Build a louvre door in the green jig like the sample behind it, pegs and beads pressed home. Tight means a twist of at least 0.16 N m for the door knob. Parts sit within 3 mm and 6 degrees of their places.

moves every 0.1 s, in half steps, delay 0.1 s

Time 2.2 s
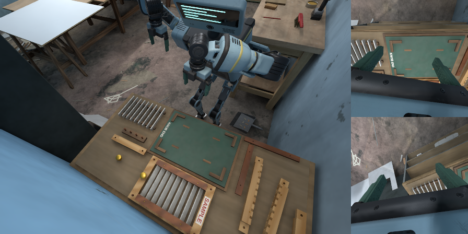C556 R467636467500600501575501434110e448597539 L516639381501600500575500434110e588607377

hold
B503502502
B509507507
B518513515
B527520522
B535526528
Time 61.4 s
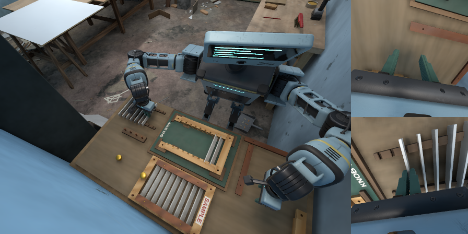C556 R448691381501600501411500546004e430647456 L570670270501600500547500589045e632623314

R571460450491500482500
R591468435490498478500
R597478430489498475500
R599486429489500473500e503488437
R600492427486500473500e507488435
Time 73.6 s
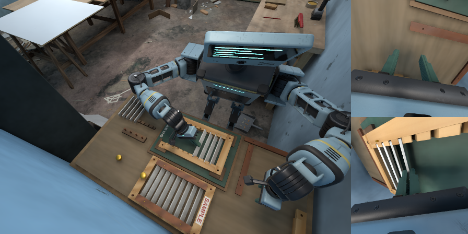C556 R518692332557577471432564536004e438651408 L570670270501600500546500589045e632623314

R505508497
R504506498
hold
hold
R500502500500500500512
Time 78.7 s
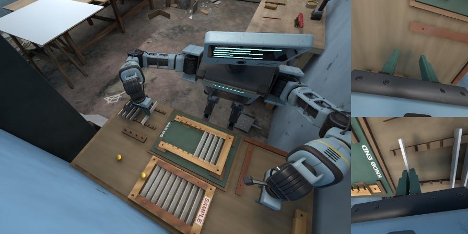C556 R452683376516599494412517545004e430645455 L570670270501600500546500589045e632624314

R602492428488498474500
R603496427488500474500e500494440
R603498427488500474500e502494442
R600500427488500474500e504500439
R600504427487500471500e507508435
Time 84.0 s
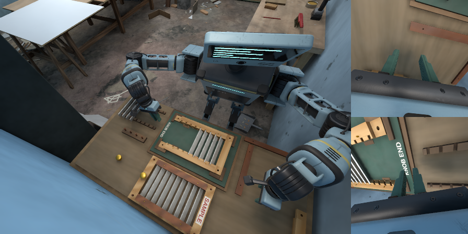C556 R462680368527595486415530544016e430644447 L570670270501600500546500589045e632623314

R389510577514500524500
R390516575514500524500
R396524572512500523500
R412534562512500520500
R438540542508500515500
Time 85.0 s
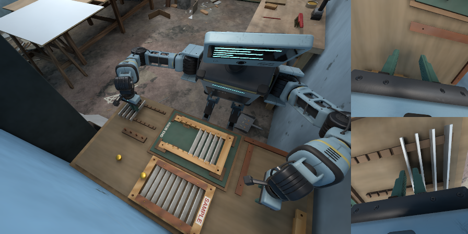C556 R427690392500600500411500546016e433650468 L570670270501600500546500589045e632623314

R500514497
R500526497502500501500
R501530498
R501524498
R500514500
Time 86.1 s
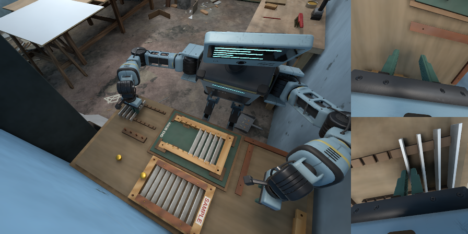C556 R427696392499600501411499546004e433651468 L570670270501600500546500589045e632623314

hold
R500490500
R500476500
R509462492500500497500
R527452481496498492500e496484483 Le502500501
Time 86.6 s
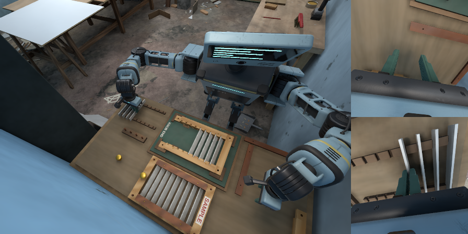C556 R427693392500600501411499546004e432650468 L570670270501600500546500589045e632623314

R551454464494498485500
R575460445491500480500
R592472434491500477500
R599480429489500475500
R602488428488500474500
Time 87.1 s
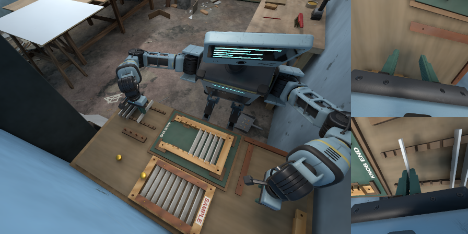C556 R445682379516599494412517545004e431646459 L570670270501600500546500589045e632623314

R602492428488500474500e497488448
R602494428488498474500e498486446
R600498427486498473500
R600502427488500474500
R600504427488500474500
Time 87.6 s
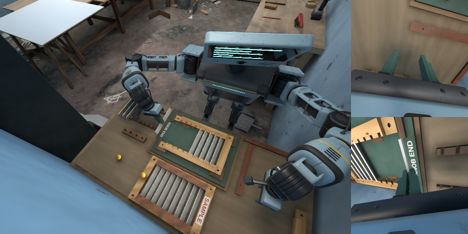C556 R473681360539591485419542541004e430644443 L570670270501600500546500589045e632623314

R600508430488500474500
R596514432488500477500e509510437
R583516441490500481500e509510445
R562520458492500485500e509512458
R536518475495500491500
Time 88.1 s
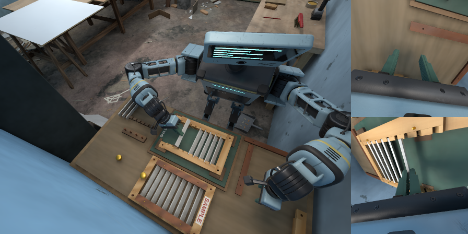C556 R498684343557579477429561536004e432646425 L570670270501600500546500589045e632623314

R513508490
hold
hold
hold
R501504498500502497500
R504508498
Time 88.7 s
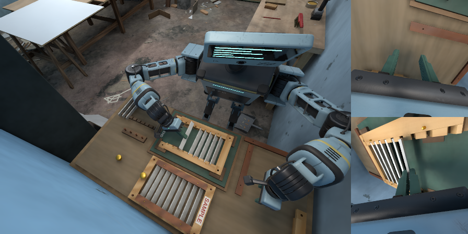C556 R501686341559577476431564535004e433647422 L570670270501600500546500589045e632623314

R505510497
R507508495
R504508495
R501506496
R501506496496504502500
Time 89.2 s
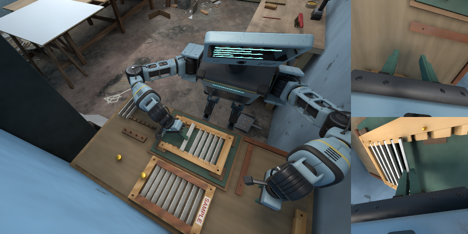C556 R503688340560576475432564535004e433648421 L570670270501600500546500589045e632623314

R503506497495506503500
R507508498495506503500
R507510498
R507508498
R505508497
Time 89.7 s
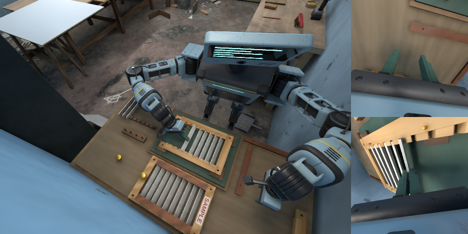C556 R504690339557576470432565535004e433649422 L570670270501600500546500589045e632623314

R507510495
R507510495
R505508497
R507508498
R507508498
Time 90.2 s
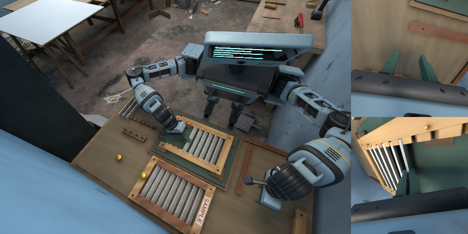C556 R506692338557576470432564535004e433650420 L570670270501600500546500589045e632623314

R504506498
hold
hold
R500500500500500500512
hold
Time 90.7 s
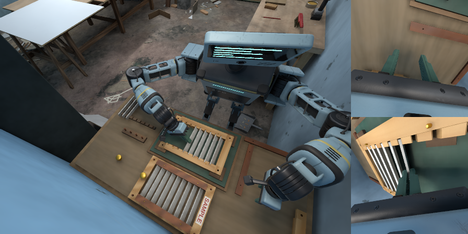C556 R507693338557576471432564536006e434650419 L570670270501600500546500589045e632623314

hold
hold
R495492503
R481474510
R461460522500500503500
R438458537505500509500
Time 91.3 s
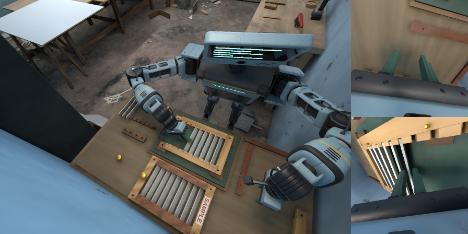C556 R505691339557576471432564536016e433649421 L570670270501600500546500589045e632623314

R421464551508500515500
R406472562510500519500
R397482570513498522500e492482572 Le502500501
R392488574514498524500
R392492576514500524500
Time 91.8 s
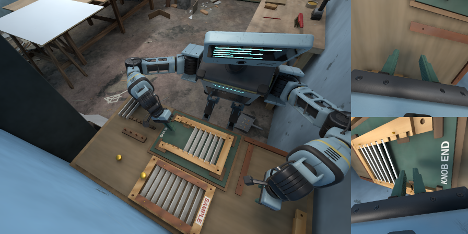C556 R482682353546586476424551540016e430645437 L570670270501600500546500589045e632623314

R392496576514500524500
R389500577515500526500
R389504577515500526500
R389506577514500524500
R389510577514500524500
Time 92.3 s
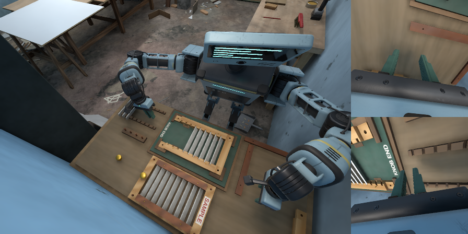C556 R453681373525596487415528544016e430646455 L570670270501600500546500589045e632623314

R392516576514500524500
R394524573514500524500
R409532565512500520500
R436540545510500516500
R463536526507500511500
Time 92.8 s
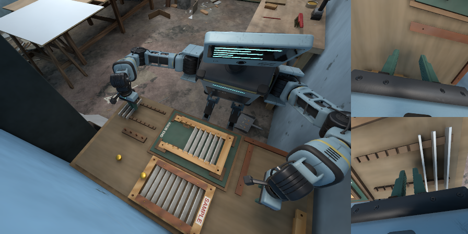C556 R425685392505600498411505546016e432649468 L570670270501600500546500589045e632623314

R484518510
hold
hold
R500514497
R500526497
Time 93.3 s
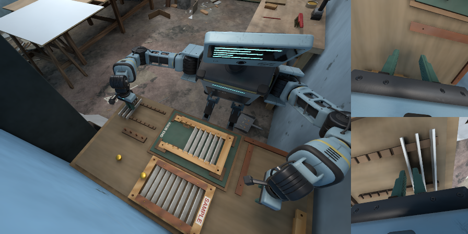C556 R420690396500600501411500546016e433650470 L570670270501600500546500589045e632623314

R500530500502498501500
R500524500
R500514500
hold
hold
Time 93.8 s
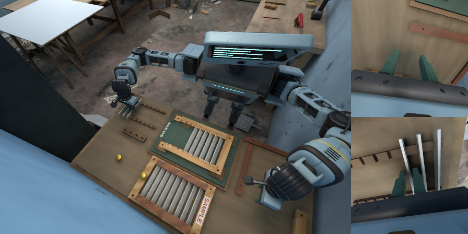C556 R420696395500600501411499545016e433651470 L570670270501600500546500589045e632623314

hold
R500500500500500500484
hold
hold
hold
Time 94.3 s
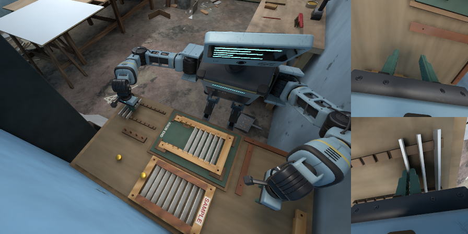C556 R420696395500600501411499545004e433651470 L570670270501600500546500589045e632623314

R500492500
R500476500
R509460492498500496500
R525452482496500492500
R551454464493500486500
R577460445491500480500
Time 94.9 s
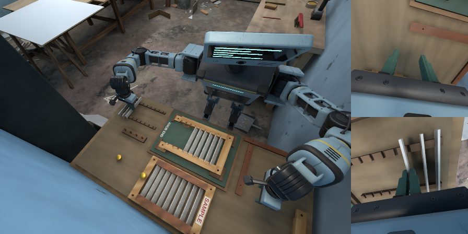C556 R422689394503600500411502545004e433650469 L570670270501600500546500589045e632623314

R593470432491500477500
R600482427489500475500
R602488428488498474500e494492451
R602492428488498474500e493492450
R602494428488500474500e494496448
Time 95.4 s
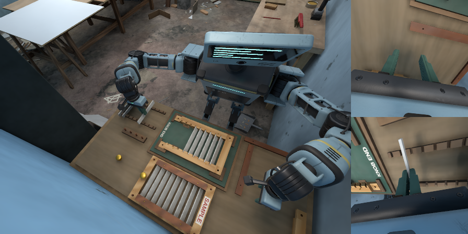C556 R447682377523597491414525544004e430648456 L570670270501600500546500589045e632623314

R602500428489500473500e495502446
R603502427489500473500e498502443
R600504427488500474500e501504443
R597508430486500476500e502508444
R595514433488500477500
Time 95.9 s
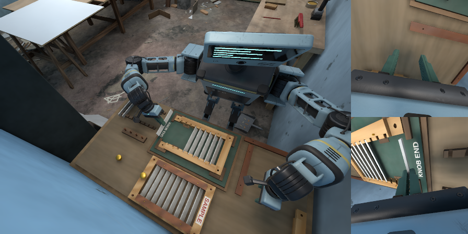C556 R475681357546587482422549540004e430648440 L570670270501600500546500589045e632623314

R584518443491500480500
R563518456493500484500
R536516475495500491500
R513508490
hold
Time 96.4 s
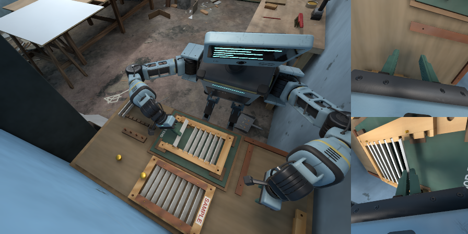C556 R495685344559577477432564536004e431652428 L570670270501600500546500589045e632623314

R500500500
hold
R501502498
R503506497
R505510497
R505510497
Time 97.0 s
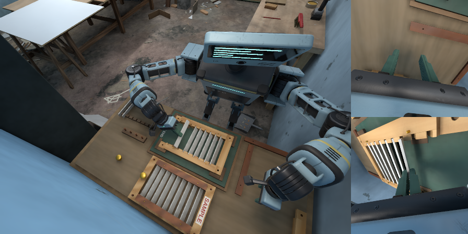C556 R495686344559577476432564536004e431652427 L570670270501600500546500589045e632623314

R505508497
R503506497
R501506496497502500500
R503506497493506502500
R504508498495508503500
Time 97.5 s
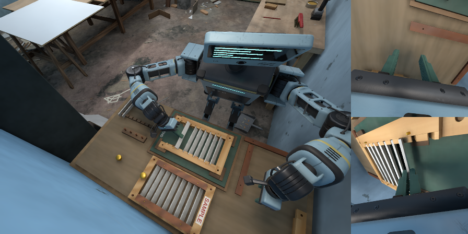C556 R496688343559577475432564535004e432653426 L570670270501600500546500589045e632623314

R507508498
R507508498
R507510495
R507510495
R505508497
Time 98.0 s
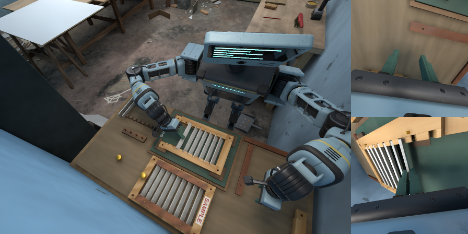C556 R498690342557577471432564536004e432653426 L570670270501600500546500589045e632623314

R505508497
R507508498
R507510498
R505508497
hold
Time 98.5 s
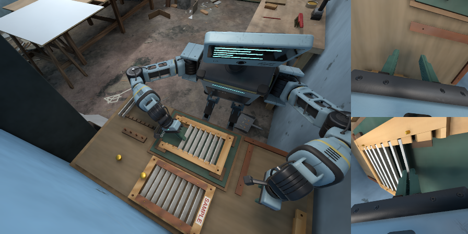C556 R500693341557577471432564536004e432654425 L570670270501600500546500589045e632623314

hold
hold
hold
R500502500500500500512
hold
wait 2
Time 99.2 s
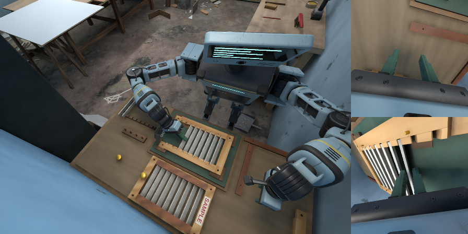C556 R500693341557577471432564536016e432655425 L570670270501600500546500589045e632623314

R495490503
R481472510
R461460522500500503500e493480533
R438458537505500509500e491474545
R421464551508500515500e492476553
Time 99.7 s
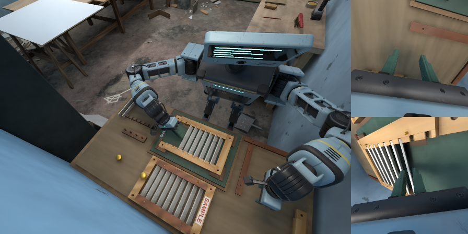C556 R494687344556578471431563536016e431652429 L570670270501600500546500589045e632623314

R406474562510500519500e493484565
R396480572512500523500e496484567
R393488575514498524500e497488566
R390494575514498524500e501494561
R390498575514500524500e505498559
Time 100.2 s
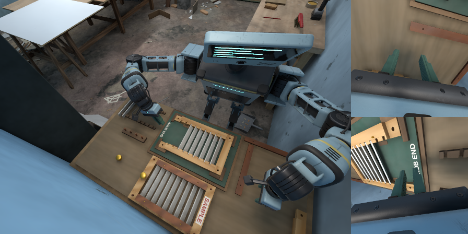C556 R467681362539590480420544541016e429647446 L570670270501600500546500589045e632623314

R390498575514500524500
R391502578515500526500
R391506578514500524500
R389510577514500524500
R390516575514500524500
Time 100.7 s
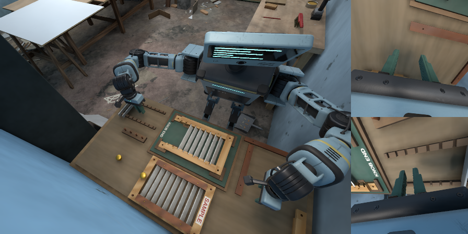C556 R437681383519598491413521545016e431648461 L570670270501600500546500589045e632623314

R394524573514500524500
R411532563512500520500
R435540547510500516500
R461536525507500511500
R484518510
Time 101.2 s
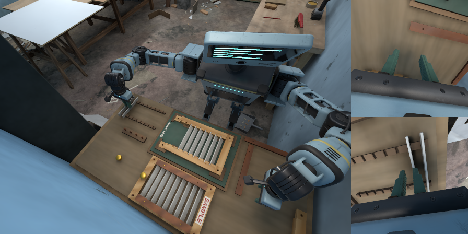C556 R414689399501600500411501546016e433650471 L570670270501600500546500589045e632623314

R496504502500500503500
hold
hold
R501514498
R501526498
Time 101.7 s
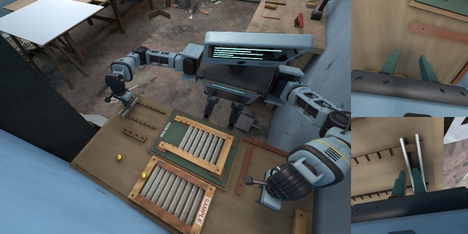C556 R413690399500600501411499546016e434651472 L570670270501600500546500589045e632623314

R500528500
R500524500
R500514500
R500504500
hold
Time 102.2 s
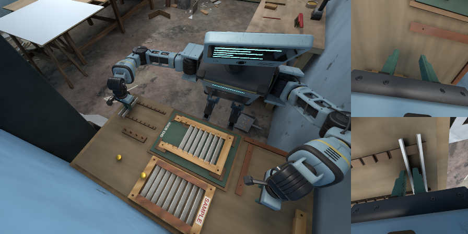C556 R413696399500600501411499546016e434651472 L570670270501600500546500589045e632623314

hold
R500500500500500500484
hold
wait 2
R500492500
R500476500
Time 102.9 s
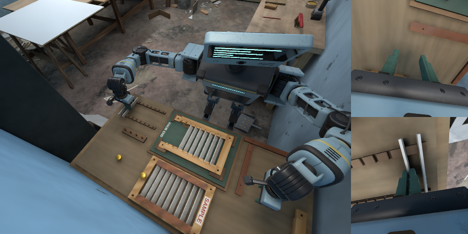C556 R413696399500600501411499546004e434651472 L570670270501600500546500589045e632623314

R509460492498500496500
R527452481496500492500
R551454464493498486500
R577462445490498481500
R593472432491500477500e489486460 Le500500500
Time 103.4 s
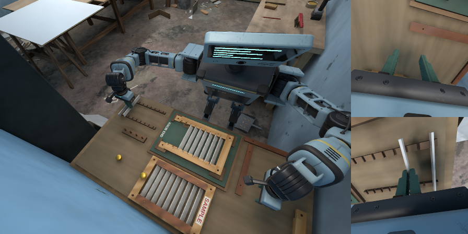C556 R421685393507600497411508545004e433650469 L570670270501600500546500589045e632623314

R600480427491500474500
R600486427488498474500
R602492428488498474500
R603496427488500474500
R603498427488500474500
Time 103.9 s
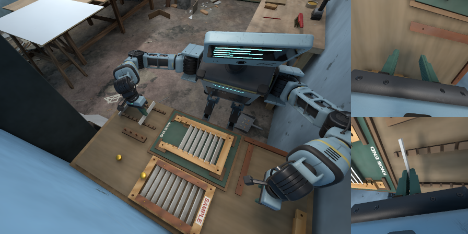C556 R449681374530595488415532543004e430648457 L570670270501600500546500589045e632623314

R602502428488500474500e494500451
R602504428489500473500e497500451
R600508430488500474500e499502445
R599514432488498477500
R583518441491500480500
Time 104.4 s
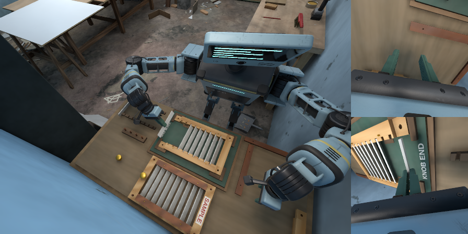C556 R477682355551584479426555538004e430648442 L570670270501600500546500589045e632623314

R563520456493500484500
R537518474495500491500
hold
R501502498
hold
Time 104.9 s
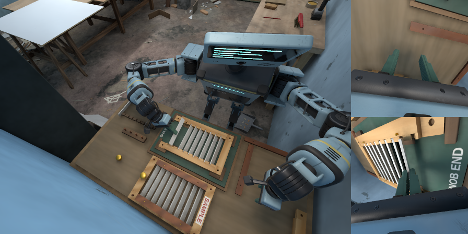C556 R489686348559577476431564536004e430651433 L570670270501600500546500589045e632623314

R500500500
R501502498498500499500
R504506498
R504508498500500497500
R507508498
R505508497
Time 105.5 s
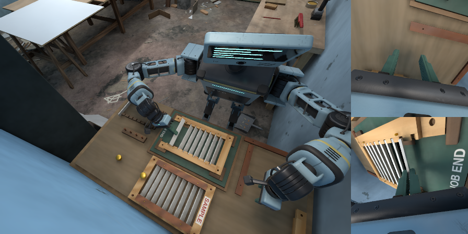C556 R489687347560576476432565535004e430652433 L570670270501600500546500589045e632624314

R502506494
R502506494499502502500
R504506495495506503500
R504506498493506505500
R507506498496504502500
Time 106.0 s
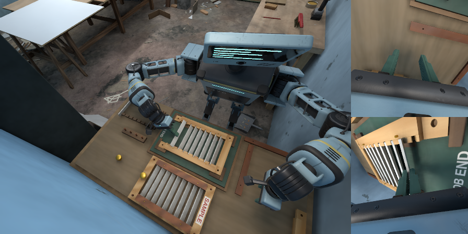C556 R491689346558576472432565535004e430652433 L570670270501600500546500589045e632624314

R507508498
R508510496
R505510497
R505508497
R505508497
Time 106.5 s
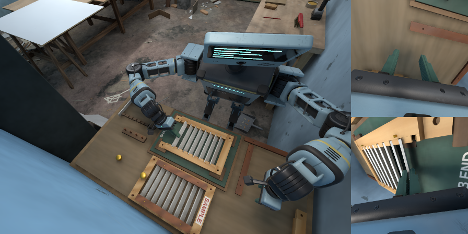C556 R492691345558576471432565535004e430653432 L570670270501600500546500589045e632624314

R508510496
R508510496
R505506497
R501502498
hold
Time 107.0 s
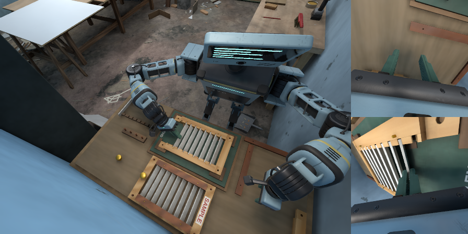C556 R494693344558576471433565535004e431654431 L570670270501600500546500589045e632624314

hold
R500500500500500500512
hold
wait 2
R492490504
R478472510
